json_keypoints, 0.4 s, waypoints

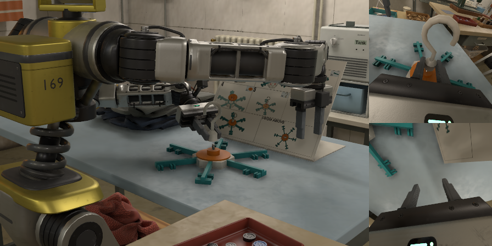R 550 -300 904, 0 0 -100, 99 -17 0, 58. L 413 -79 879, -31 -87 -38, -94 33 0, 27. Base. Camera -566 -936 1269, 69 68 -26, 70 -71 0
{"right": {"points": [550.4, -299.5, 1023.6, 512.1, -293.3, 903.6, 588.8, -306.2, 903.6]}, "left": {"points": [450.1, 25.7, 924.4, 391.1, -71.3, 879.1, 435.1, -87.0, 879.3]}, "base": [0.0, 0.0, 0.000]}

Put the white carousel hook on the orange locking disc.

{"right": {"points": [550.5, -299.6, 1023.5, 512.2, -293.3, 903.5, 588.8, -306.2, 903.5]}, "left": {"points": [450.3, 25.5, 913.4, 403.8, -76.0, 868.3, 422.6, -82.7, 868.3]}}
